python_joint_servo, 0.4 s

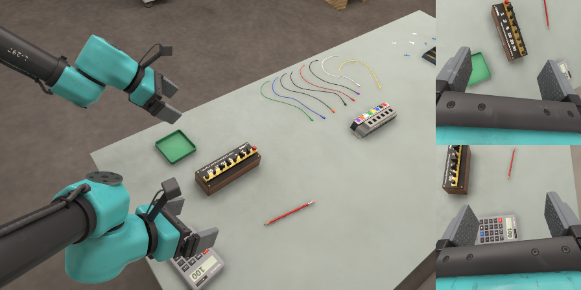R joints -16 24 115 56 -29 100, 632 -170 253, 86 -1 -51, 15 -95 27, 94. L joints -8 32 108 -82 -2 -117, 742 121 266, 64 -38 -67, -40 -91 13, 94. Camera 508 -390 821, 37 49 -79, 84 -54 6
right.servo_j([-0.276, 0.421, 2.007, 0.985, -0.514, 1.749])
right.gripper.move(0.094)
left.servo_j([-0.146, 0.556, 1.880, -1.431, -0.035, -2.044])
left.gripper.move(0.094)

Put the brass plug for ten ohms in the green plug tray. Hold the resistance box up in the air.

right.servo_j([-0.371, 0.660, 1.897, 0.801, -0.707, 2.159])
left.servo_j([-0.101, 0.795, 1.581, -2.055, -0.213, -1.661])
